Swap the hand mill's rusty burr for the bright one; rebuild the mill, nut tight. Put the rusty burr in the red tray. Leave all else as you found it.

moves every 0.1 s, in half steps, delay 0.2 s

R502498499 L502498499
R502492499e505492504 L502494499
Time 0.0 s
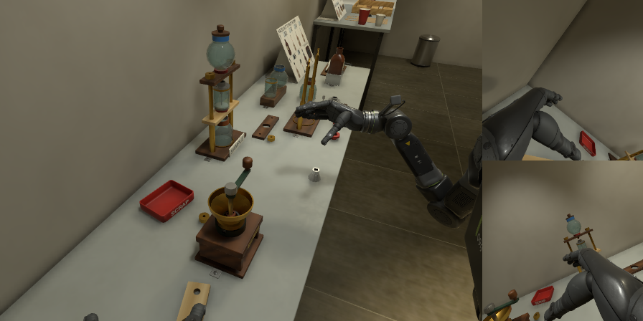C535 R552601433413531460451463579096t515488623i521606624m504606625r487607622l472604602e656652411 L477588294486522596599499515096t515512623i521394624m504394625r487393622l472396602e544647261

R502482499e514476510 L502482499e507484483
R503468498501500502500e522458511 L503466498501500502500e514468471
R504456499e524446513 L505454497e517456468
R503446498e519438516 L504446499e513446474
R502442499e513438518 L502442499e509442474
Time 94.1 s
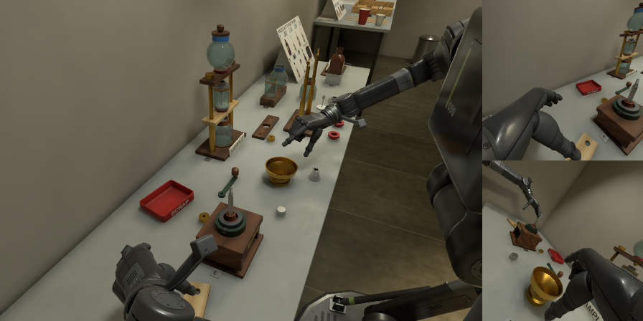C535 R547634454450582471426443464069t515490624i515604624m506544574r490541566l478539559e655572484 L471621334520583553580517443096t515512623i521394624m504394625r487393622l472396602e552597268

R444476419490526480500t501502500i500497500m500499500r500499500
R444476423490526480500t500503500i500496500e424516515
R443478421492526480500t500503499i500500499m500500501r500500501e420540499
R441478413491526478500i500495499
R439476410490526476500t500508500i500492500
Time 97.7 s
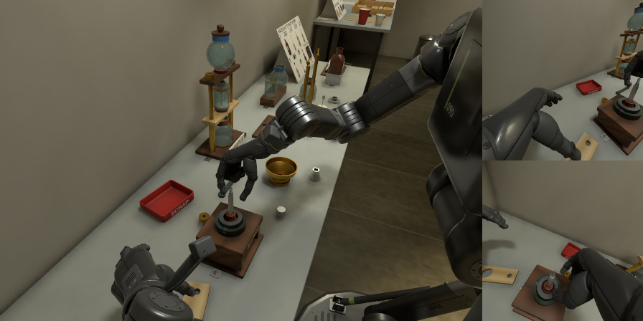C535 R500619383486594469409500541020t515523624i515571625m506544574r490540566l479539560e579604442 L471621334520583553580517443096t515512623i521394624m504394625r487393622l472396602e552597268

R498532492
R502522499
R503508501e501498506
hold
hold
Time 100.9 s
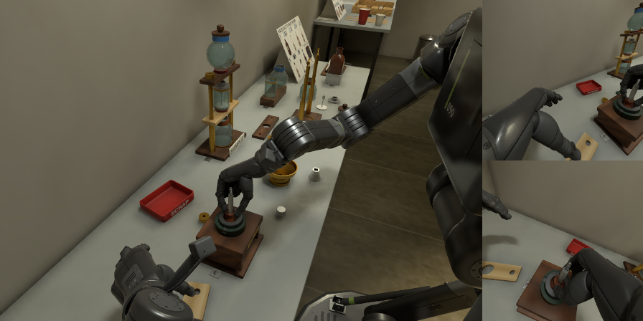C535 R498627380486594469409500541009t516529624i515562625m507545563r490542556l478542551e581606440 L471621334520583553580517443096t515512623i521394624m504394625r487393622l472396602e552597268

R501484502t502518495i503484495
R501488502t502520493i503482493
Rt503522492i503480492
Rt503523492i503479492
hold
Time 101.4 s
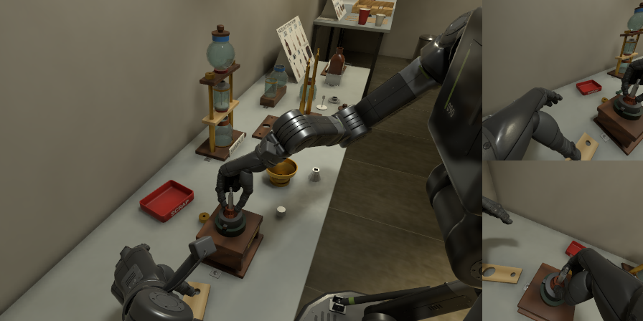C535 R498624380486594469409500541009t515529624i515561625m507545563r490543556l478542551e579605440 L471621334520583553580517443096t515512623i521394624m504394625r487393622l472396602e552597268

Ri504480492
hold
hold
R501472502
R501446502
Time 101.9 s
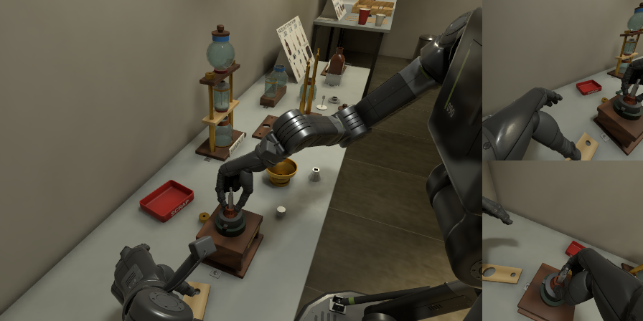C535 R498624379486594469409500541009t514529624i517561625m507545563r490543556l478542551e579605440 L471621334520583553580517443096t515512623i521394624m504394625r487393622l472396602e552597268

R501428502t505523492
R501422502
R501420502e462466504
R502420504e452450520
R503418505e447436532
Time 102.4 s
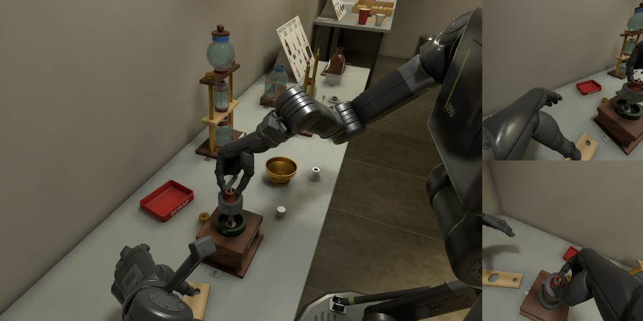C535 R498610379486594469409500541008t515530624i517561625m507545563r490543556l478542551e574602439 L471621334520583553580517443096t515512623i521394624m504394625r487393622l472396602e552597268

R506424511e452432538
R513442534e478442552
R522468559e512472562
R526502576e541500566
R525528579t505523492e558516564
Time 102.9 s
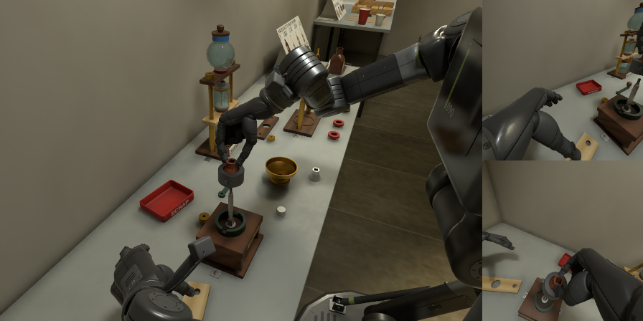C535 R500593384486594469409500541008t516530624i517561625m507545563r490543556l478542551e564587447 L470621333520583553580517443096t515512623i521394624m504394625r487393622l472396602e552597268

R523554569e566522558
R517564559e570530540
R516574548e572534530
R516578544e568528527
R515580542e563520526
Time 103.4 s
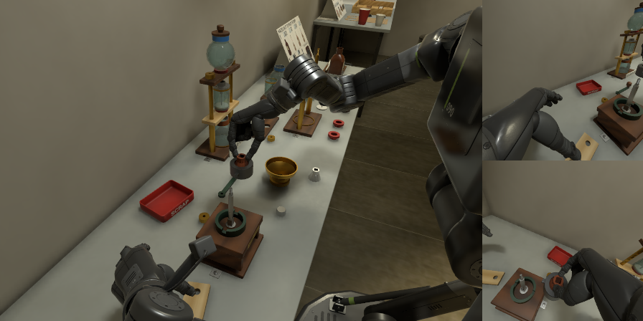C535 R505605402486594469409500541008t517530624i517561625m507545563r490543556l478542551e579590462 L471621334520583553580517443096t515512623i521394624m504394625r487393622l472396602e552597268

R514580540e558514521
R513580538e555512519
R512580536e550512514
R512580532e543512509
R510580528e537510506
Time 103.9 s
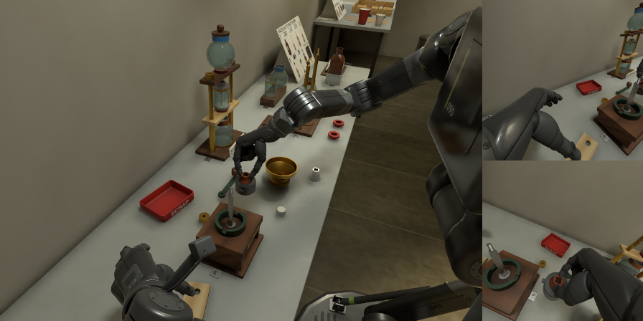C535 R508627412486594469409500541008t517530624i517561625m507545563r490543556l478542551e595596468 L471621334520583553580517443096t515512623i521394624m504394625r487393622l472396602e552597268

R507572517
R503564510
R503548501
R503530501
R503512501
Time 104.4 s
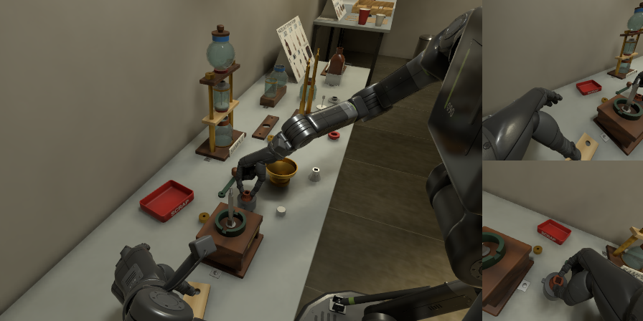C535 R509647417486594469409500541008t517530624i517561625m507545563r490543556l478542551e604599468 L471621334520583553580517443096t515512623i521394624m504394625r487393622l472396602e552597268

hold
R502500499
hold
Rt502517494i501484494
Rt501506499i500495499
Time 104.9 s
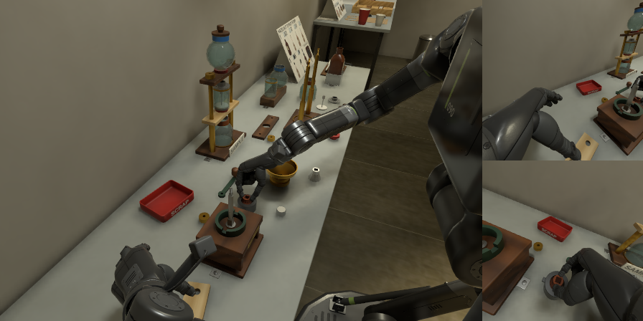C535 R509650417486594469409500541008t518530624i517561625m507545563r490543556l478542551e604601467 L471621334520583553580517443096t515512623i521394624m504394625r487393622l472396602e552597268

Rt500499500i501500500
Rt500499500i501501500
Rt500498500i501501500
Rt500498500i500503500m500500501
Rt498492500i499509500m500499505r500500503l500499504
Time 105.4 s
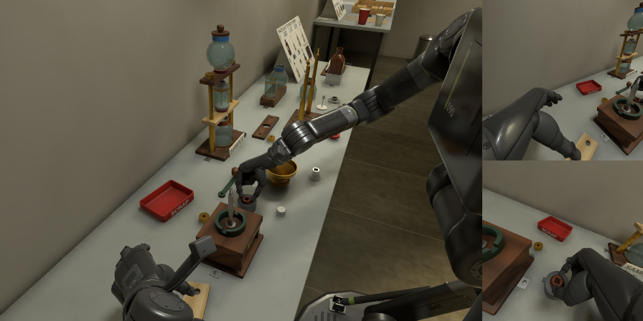C535 R509650417486594469409500541011t518528624i517563626m507545563r490543556l478542551e604601467 L471621334520583553580517443096t515512623i521394624m504394625r487393622l472396602e552597268

Rt498492500i498510500m500498507r500498506l500499503
Rt498494500m500498507r500496505l501498506
Rm500500506r500498505
Rt499499500r500501503l500500503
Rm499501503r500501503l500500502
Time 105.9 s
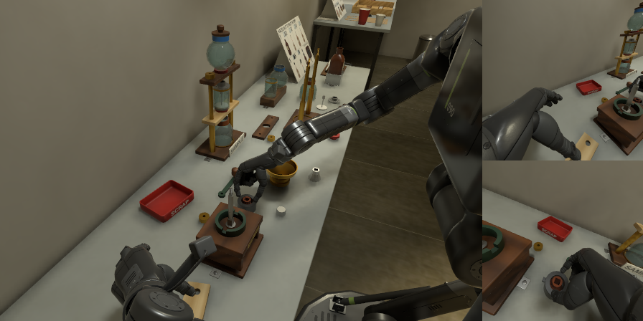C535 R509650417486594469409500541023t516520625i516573626m507543570r490540562l479540556e604601467 L471621334520583553580517443096t515512623i521394624m504394625r487393622l472396602e552597268

Rr500500502
Rm500500501
Rr500499501l500500501
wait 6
R500478500
R506458503
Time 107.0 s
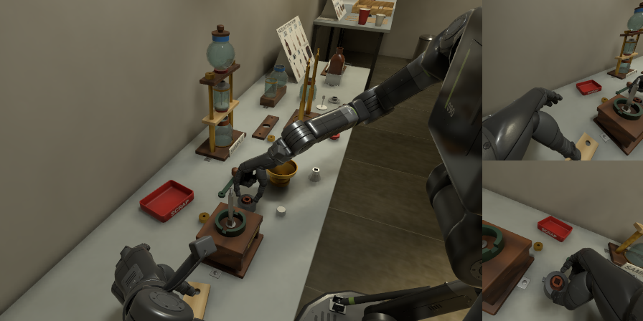C535 R509650417486594469409500541025t515519625i515574626m506544574r490540566l478539560e604601467 L471621334520583553580517443096t515512623i521394624m504394625r487393622l472396602e552597268

R525448518498500501500
R550454535498502501500i500501500
R569464550498506501500e564460554
R581474557496506502500e578450559
R584482558496506502500e585442555
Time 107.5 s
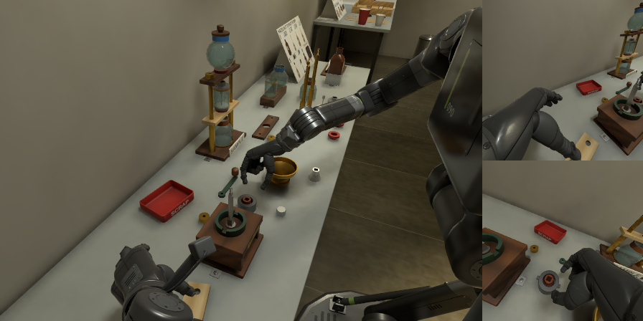C535 R516640422485594468409500542025t515519625i515575626m506544574r490540566l478539560e608597473 L471621334520583553580517443096t515512623i521394624m504394625r487393622l472396602e552597268

R584486558496506502500t500499500
R582488559496506502500
R582494559496506502500
R583496560498506501500
R582498559498506501500
